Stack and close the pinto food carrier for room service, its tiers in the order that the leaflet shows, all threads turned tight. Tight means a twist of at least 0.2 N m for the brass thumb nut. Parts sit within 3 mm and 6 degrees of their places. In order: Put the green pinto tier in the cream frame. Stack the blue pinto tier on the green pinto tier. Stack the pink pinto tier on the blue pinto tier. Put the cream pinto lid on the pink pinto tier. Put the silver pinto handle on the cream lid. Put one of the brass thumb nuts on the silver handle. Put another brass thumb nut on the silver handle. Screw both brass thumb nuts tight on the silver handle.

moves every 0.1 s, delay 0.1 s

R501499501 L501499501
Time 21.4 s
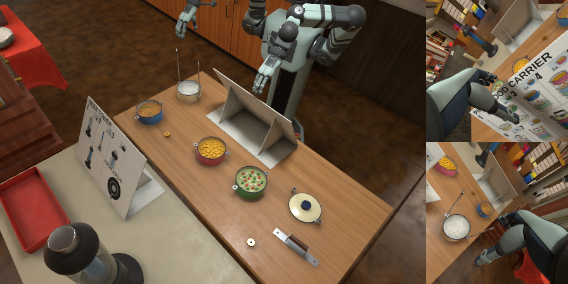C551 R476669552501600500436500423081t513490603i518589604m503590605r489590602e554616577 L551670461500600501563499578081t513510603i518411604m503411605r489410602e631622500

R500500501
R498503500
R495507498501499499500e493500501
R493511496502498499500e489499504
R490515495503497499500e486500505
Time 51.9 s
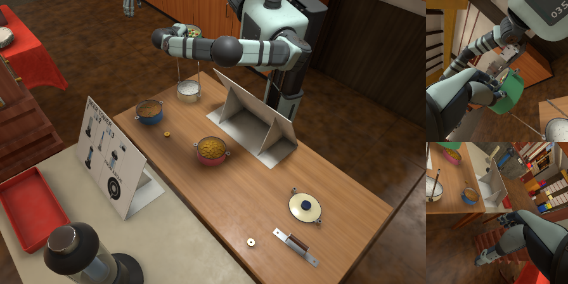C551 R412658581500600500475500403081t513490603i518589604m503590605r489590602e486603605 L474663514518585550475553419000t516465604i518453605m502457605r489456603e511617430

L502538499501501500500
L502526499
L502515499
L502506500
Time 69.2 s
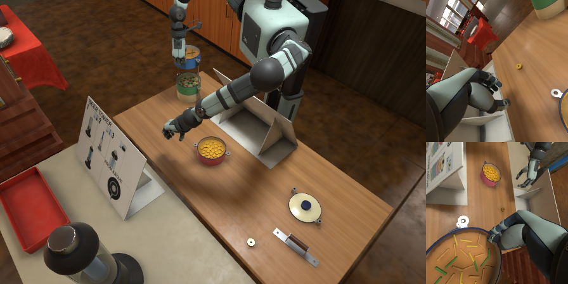C551 R472682515508593537489537408000t513532604i517542605m503541604r490539603e479594579 L468710428501600500583500444030t513482604i518439605m503439605r489439602e539614403

R501504500
R502503500
R501502500
hold
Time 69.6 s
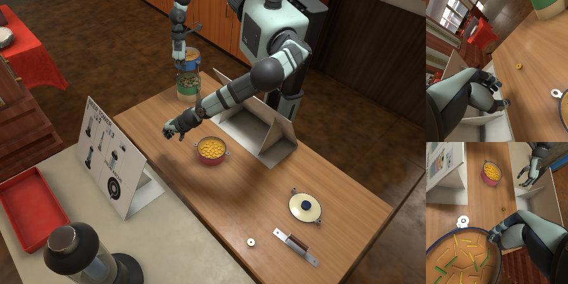C551 R472685515508593537489537408000t513532604i517542605m503541604r490539603e478595579 L468710428501600500583500444030t513482604i518439605m503439605r489439602e539614403

R501499501
hold
hold
R501504501501500501500
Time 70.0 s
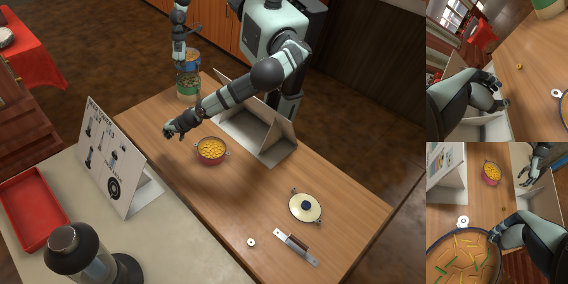C551 R472685515508593537489537408000t513532604i517542605m503541604r490539603e478595579 L468710428501600500583500444030t513482604i518439605m503439605r489439602e539614403

R501511501
R501520501
R501528501
R501532500501500500500
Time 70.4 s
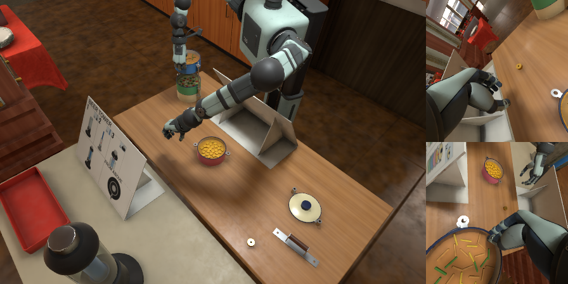C551 R472692515508593537489538408000t513532604i517542605m503541604r490539603e474599576 L468710428500600500583500444030t513482604i518439605m503439605r489439602e539614403

R501532500e486522489
R501526500e488521493
R501519501e492515494
R501512501e496507493 L501499501
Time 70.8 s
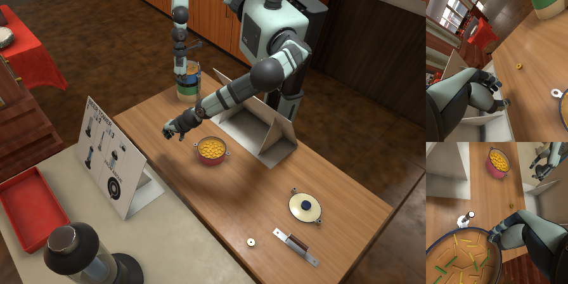C551 R472705515508592537489538408000t513532604i517542605m503541604r490539603e469607573 L468710428501600500583500444030t513482604i518439605m503439605r489439602e539614403

R501507501
hold
hold
hold
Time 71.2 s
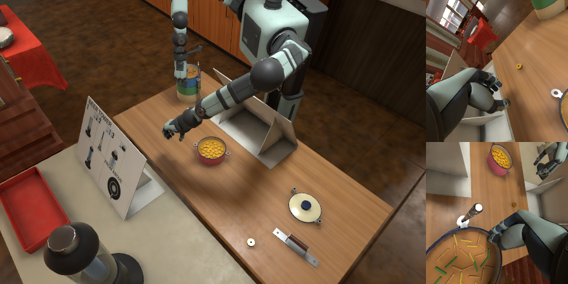C551 R472708515507592537489538408000t513532604i517542605m503541604r490539603e469608572 L468710428500600500583500444030t513482604i518439605m503439605r489439602e539614403

R501500501500500500500t504523489i499486494m501494497 L505500500501502502500
Rt501508497i500495498m500498499 L511501498502504503500
Rt500499500i500501500m500501500 L519503496504507505500
Rr500501500 L525504494505511507500
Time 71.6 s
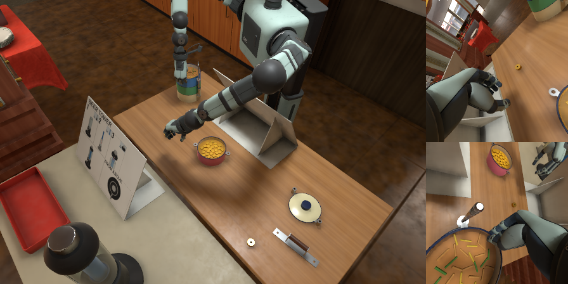C551 R472709515507593537489537408000t513530604i518542605m502541604r490539603e469608572 L472711427496600504579505439030t513482604i518439605m503439605r489439602e544616400

Rm500502500r500502500 L530505493506513508500
R501499501t500501499i500502500m500502500 L530505494508513508500e527517486
Rt500499499i500507501m500504500r500504500 L530506494508513507500e526518488
R501498501t500495500i500511500m500509501r500508500 L530506493508513507500e520515492
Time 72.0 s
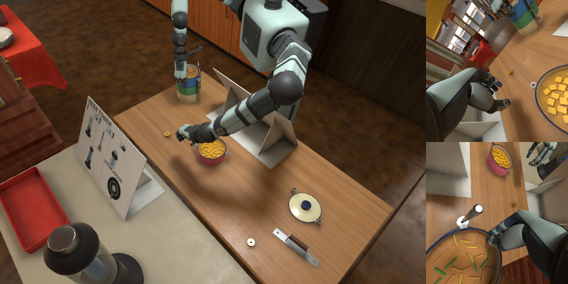C551 R472708515508592537489538408002t513528604i517543605m502543604r490540602e469608572 L483713425487598515567520428030t513482604i518439605m503439605r489439602e556622394

R500492500t500490500i500516498m500512501r500513501 L530506493508513507500e515515494
R498484500499501500500t500489501i500515498m501512501r500513500 L530506493509513506500
R488475505497501501500t500491500m501510500r500514500 L530506493509514505500
R476469512494502502500t500496500r500508499 L529506493509514505500
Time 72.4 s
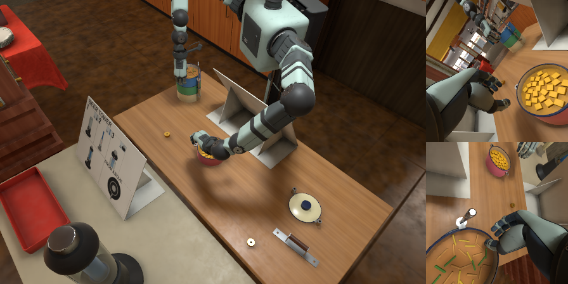C551 R471704514508593536488537408026t513518604i517559604m503556605r490554603e471605576 L496716422482593531548536420030t513482604i518439605m503439605r489439602e562628391

R467470518491503502500t499500500i501501501r500505500 L529506494509513505500
R461472521490503502500t500502500r500502500 L528506495509512504500
R458473522490503502500r500501500 L522511496508511503500
R460474521490503502500 L515517497506508501500
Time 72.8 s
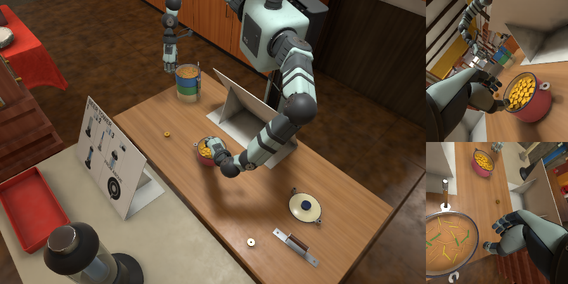C551 R456691522506597523483524404031t513517604i518561605m503560605r489561602e477604593 L508719419483587547530550418030t513482604i518439605m503439605r489439602e563637391

R460475521489504502500 L509517499503504500500
R461475520490504503500 L503512501
R465477519491503503500 L501505502
R471481516493502502500
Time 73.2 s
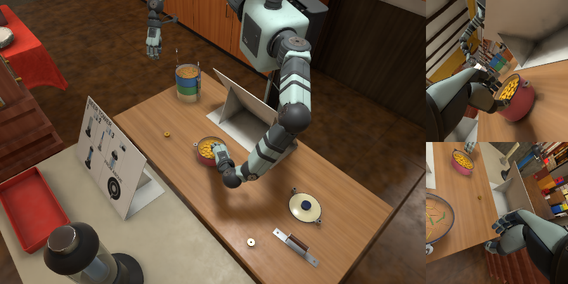C551 R438680530503600507477508403030t513518604i518561606m503560605r489561602e482606603 L512726418485585551525553419030t513482604i518439605m503439605r489439602e562643391

R481487511495501501500
R489492506497501501500
R496496503
hold
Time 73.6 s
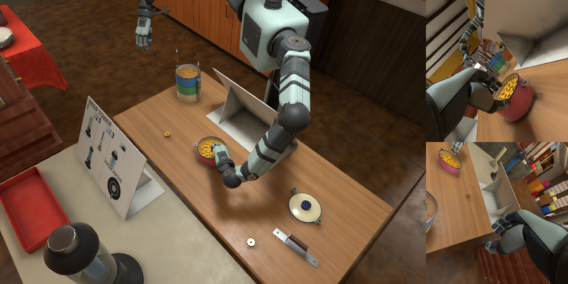C551 R430675534501600500475501403030t513518604i518561606m503560605r489561602e482607604 L512726418485585551525553419030t513482604i518439605m503439605r489439602e562643391

hold
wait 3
R501500500
R501500499
hold
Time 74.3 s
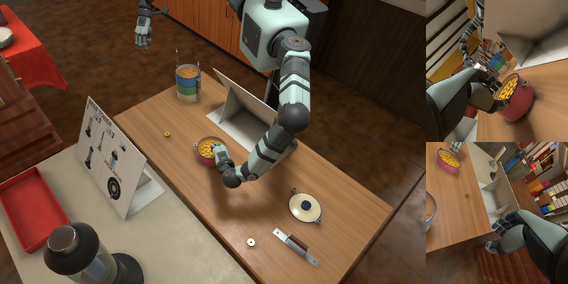C551 R430675533501600501475501403030t513518604i518561606m503560605r489561602e482607604 L512726418485585551525553419030t513482604i518439605m503439605r489439602e562643391

hold
hold
L500504500t500497500i500503500m500503500r500504500
L500509500t500496500i500504500m500504500r500505500
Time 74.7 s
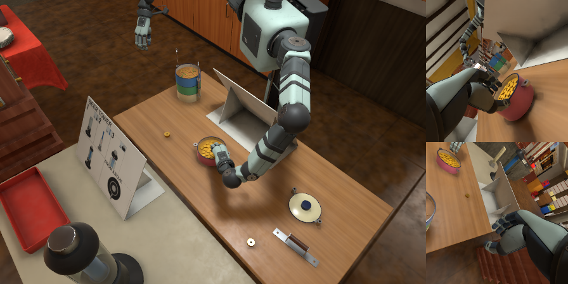C551 R430675533501600501475501403030t513518604i518561606m503560605r489561602e482607604 L511726418485585551525553419029t513481604i518440605m503440605r489440602e562644391

L501514501i500504500m500504500r500505500
L501516501t500497500i500504500m500504500r500505500
L500513501500499501500t500497500i500504500m500504500r500505500
L500508501t500497500i500504500m500504500r500505500
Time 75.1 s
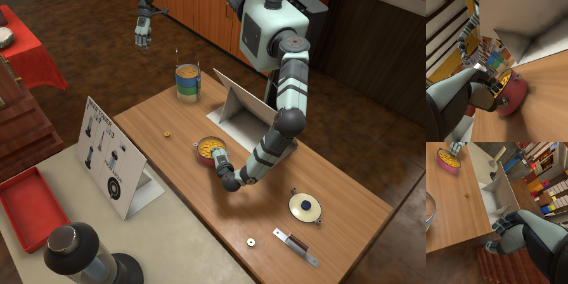C551 R430675533501600501475501403030t513518604i518561606m503560605r489561602e482607604 L511733418485585551525553419019t513477604i518445605m503445605r489447602e560650392

L501503501500500500500t500497500i500505500m500504500r500505500
Lt500497500i500505500m500504500r500505500
Lt500496500i500505500m500504500r500506500
Lt500496500i500505500m500504500r500506500
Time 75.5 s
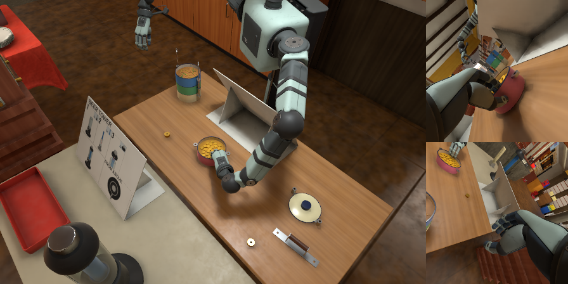C551 R430675533501600501475501403030t513518604i518561606m503560605r489561602e482607604 L511734418485585551525553419010t513473604i518451605m503450605r489453603e560651392

Lt500496500i500505500m500505500r500501500
Lt500496500i500502500m500505500
Li500500499m500505500
Lt500499500i499503499m500499500r500502499
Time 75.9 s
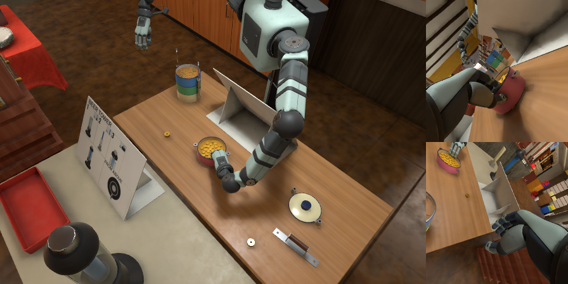C551 R430675533501600501475501403030t513518604i518561606m503560605r489561602e482607604 L511734418485585551525553419003t513470605i518453606m503456605r489454603e560651392

Lt501488496i499510497m500502499r501503499
Lt502477490i499516494m501505497r501505498
Lt504471484i499520491m501508496r501506498
R501499501 Lt503472485
Lt503472485i496519491m500506497r501506497
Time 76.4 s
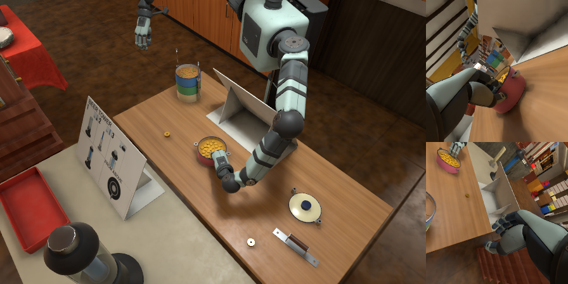C551 R430675533501600501475501403030t513518604i518561606m503560605r489561602e482607604 L511734418485585551525553419000t514467604i518455605m504458604r490455603e560651392

Lt503474486
Lr501505498
Lt502474486r500504498
Lt501474486m500505497
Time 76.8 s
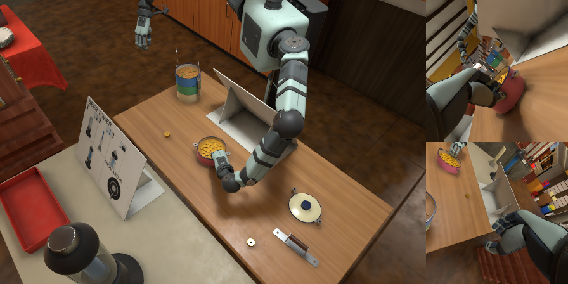C551 R430675533501600501475501403030t513518604i518561606m503560605r489561602e482607604 L511734418485585551525553419000t515466603i518455606m504458604r490455602e560651392

Lt500474486i498518491
hold
hold
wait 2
L501494501
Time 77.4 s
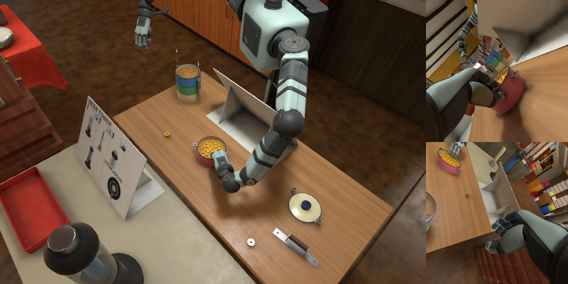C551 R430675533501600501475501403030t513518604i518561606m503560605r489561602e482607604 L511734418485585551525553419000t514466603i517455605m504458604r489455602e560651392

L501488500
L501480500
L501476501
L501479502
